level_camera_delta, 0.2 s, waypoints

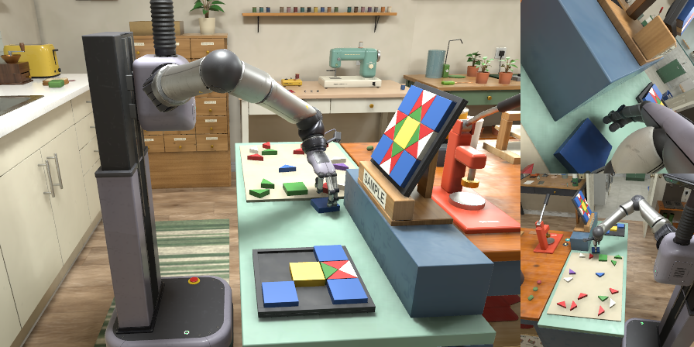R 165 435 978, 0 100 0, 27 0 -96, 69, tips 13 -1 105, 20 81 106, 5 80 106, -8 33 56. Base. Camera 1269, 0 36 93, 100 0 0

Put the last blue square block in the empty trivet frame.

R500514500500499500495t500503500i500498500m500498500r500500500 B500500500
